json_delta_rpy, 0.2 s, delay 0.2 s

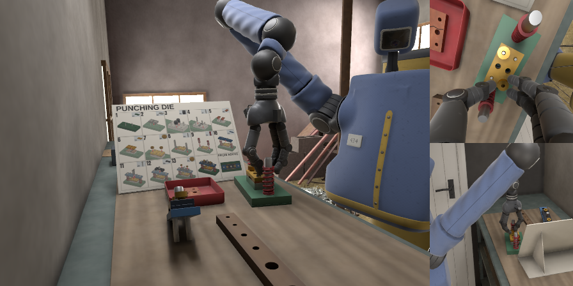R 557 0 94, -1 0 -100, -100 -7 1, 21, tips 0 -22 177, 15 21 178, -15 21 178. Camera 1019 637 281, -43 -89 -15, -90 44 -3

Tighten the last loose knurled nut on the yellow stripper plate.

{"arm": {"position": {"x": 0.7, "y": -0.6, "z": -0.8}, "rotation": {"roll": 0.0, "pitch": 0.0, "yaw": -6.9}, "grip": 0.00, "thumb": {"thumb_x": 0.0, "thumb_y": 5.6, "thumb_z": -2.8}, "index": {"index_x": 0.0, "index_y": -1.9, "index_z": -1.5}, "middle": {"middle_x": 0.0, "middle_y": -2.7, "middle_z": -1.8}}}
